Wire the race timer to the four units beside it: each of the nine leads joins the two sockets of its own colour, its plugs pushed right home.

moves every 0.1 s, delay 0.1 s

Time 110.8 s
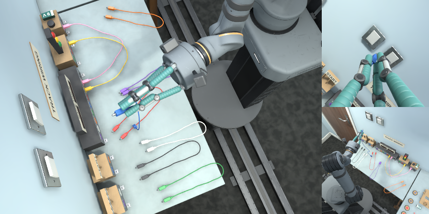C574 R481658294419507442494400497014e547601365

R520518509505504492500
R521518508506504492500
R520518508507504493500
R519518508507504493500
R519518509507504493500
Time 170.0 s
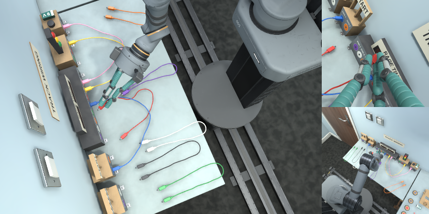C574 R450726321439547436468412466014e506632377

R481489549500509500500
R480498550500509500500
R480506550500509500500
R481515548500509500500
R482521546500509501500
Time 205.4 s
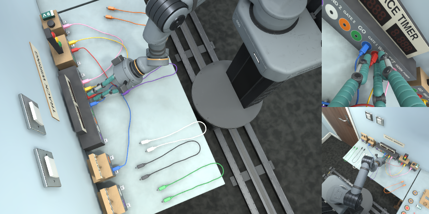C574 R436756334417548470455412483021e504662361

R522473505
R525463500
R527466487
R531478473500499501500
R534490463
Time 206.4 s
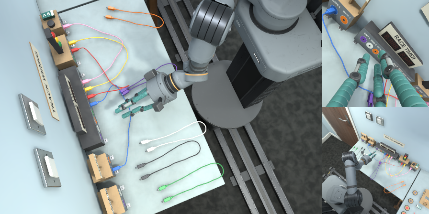C574 R469740308417547468456412483026e533646338

R536501460
R536500460
R536501461500499500500
R536502461
R534510463
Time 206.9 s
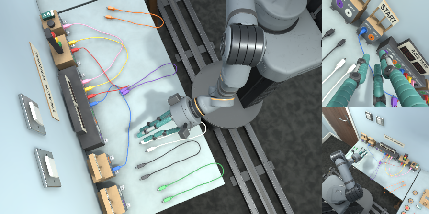C574 R488740287418547467457412482026e550648325

R531521466500499499500
R524530473
R517534481
R510526490
R504511496
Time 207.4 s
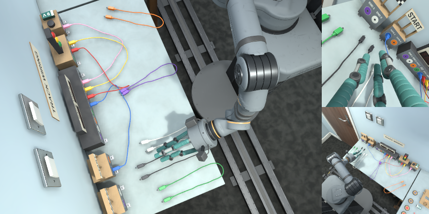C574 R500754274418547467457412482026e559662315

hold
hold
R498500500
R492502496
R484504493
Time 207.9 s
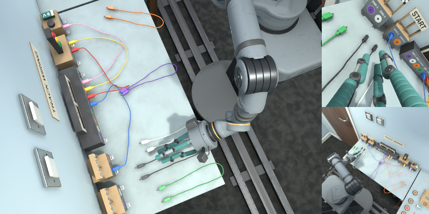C574 R499755274418547467456412482026e557663315

R478505491
R475506490
R475507490
R478509491
R485511494
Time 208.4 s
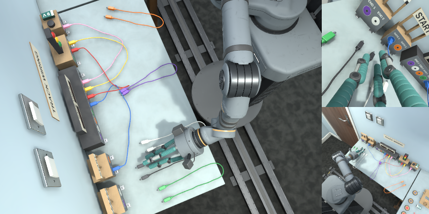C574 R486758269418547467456412482026e547668313

R491512496
R496510498499499500500
R498507499500499500474
R500504500
R500503500
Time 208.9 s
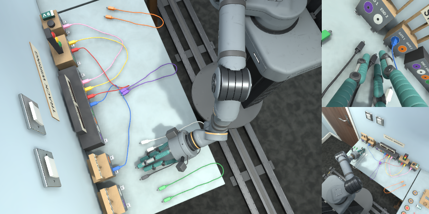C574 R484763267418547466457412482022e545672313

hold
hold
hold
hold
hold
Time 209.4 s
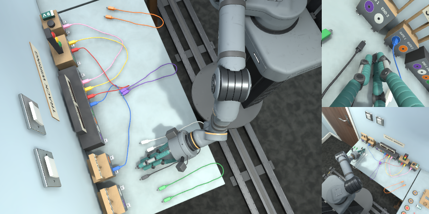C574 R484763267419547466457412482014e545673313

hold
hold
hold
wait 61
R499486503
R498471505
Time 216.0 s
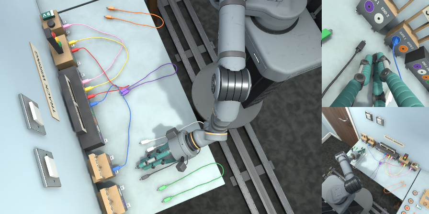C574 R484761268419547466457412481014e545671313

R497457508
R497451509
R494449513
R491450519
R486456527
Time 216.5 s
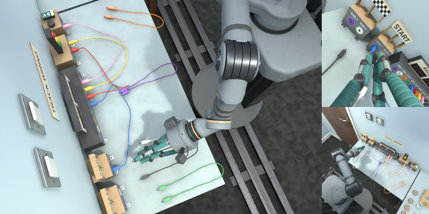C574 R481736274419548466456412481014e544646322

R482463534
R478472540
R475480544
R474486546
R474490547
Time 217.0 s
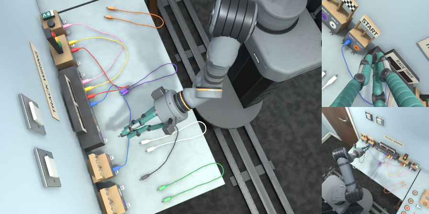C574 R470722296419547466456412481014e536631340

R474496548
R474501548
R474508547
R475514546
R476520545
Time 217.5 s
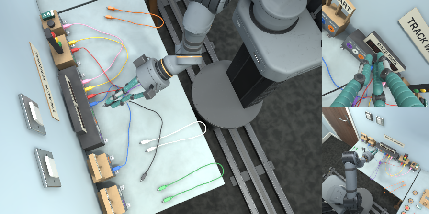C574 R456724321419547466456412482014e524631356

R477524543
R477527541
R478528541
R478530540500501500500
R477531538
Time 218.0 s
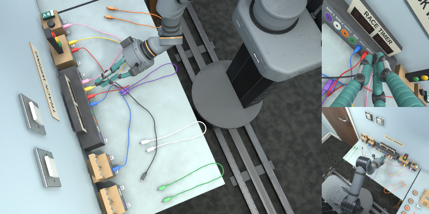C574 R444739343419547466456412482014e510645372

R477533535
R477533532
R480530525
R485524517
R492513508
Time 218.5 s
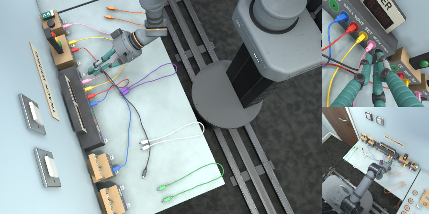C574 R433755358418547466456412482014e500661385

R498504503
hold
hold
hold
R500500499
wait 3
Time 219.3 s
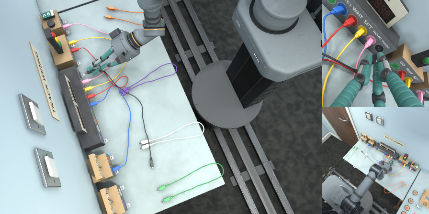C574 R433756359418547467456412482014e500662386

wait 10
R494500498
R489501495
R488501495
R491500496
R493499497
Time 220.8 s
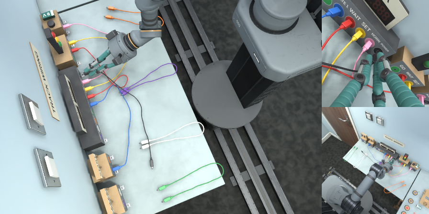C574 R429757357418547467456412482014e498663385

R494499498
hold
hold
hold
hold
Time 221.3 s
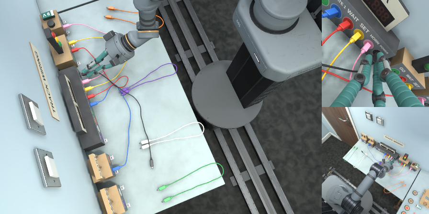C574 R428756357419548467456412482014e498663385

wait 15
R489498495
R483497492
R483496491
R482495490
hold
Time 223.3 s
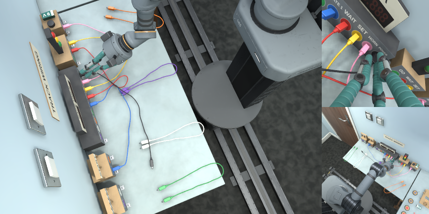C574 R426756356420550468453414481014e496661384

R486496492
R492498495
R497499498
R498500498
hold
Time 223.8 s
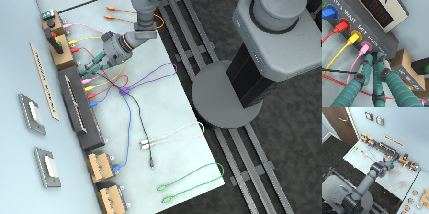C574 R426756356419548467455412482014e497663384

hold
hold
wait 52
R500501500500500500500
hold
hold
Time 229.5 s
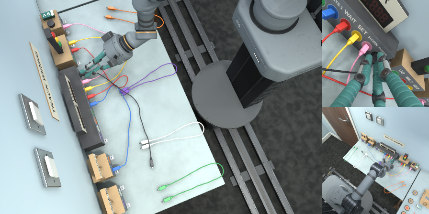C574 R426756356419548467456412482014e497663384

hold
R500500500500500500510
R500500500500500500507
hold
R499500500
R500500500
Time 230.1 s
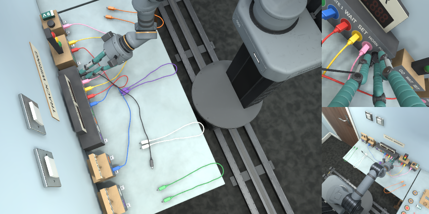C574 R426756356419548467456412482021e497663384

R507493503500499501500
R518482506500499501505
R524469503499495500500
R526461494500490500500
R527468480500485500500
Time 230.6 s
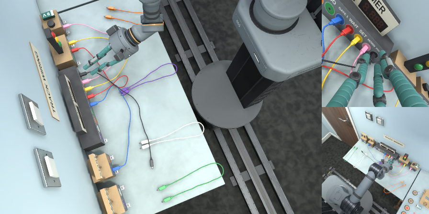C574 R435745357421547461458412479026e501651388

R530481464500482500500
R531492456500481500500
R531498455500480500500
R530501459500480500500
R529501461499480500500
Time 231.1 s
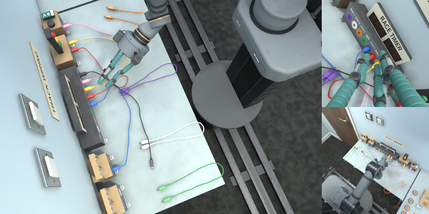C574 R451740336438547437467412466026e503646385

R528500461499480500500
R527500462500480500500
R527500462500480500500
R527500463500480499500
R528500462500480499500
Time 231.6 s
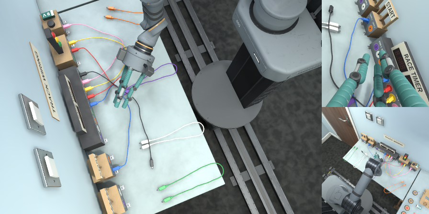C574 R466740316465547419481412457026e500646379

R528500462500481500500
R530501460500481500500
R531501458500481500500
R529509459500481500500
R528521461500482500500e496524474
